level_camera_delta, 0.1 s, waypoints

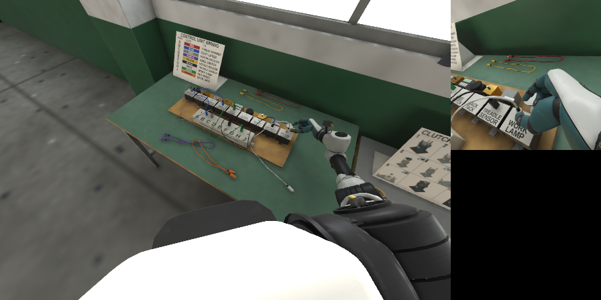R 367 623 533, -74 59 33, 37 -5 93, 13, tips 15 27 124, 15 67 125, 6 44 74, -10 41 66, -21 39 60. Base. Head -12 57. Camera 736, 0 85 53, 100 0 0

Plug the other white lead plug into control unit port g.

R513490496500500500495t500504500i500497500m500500500r500500499l501500499 B500500500
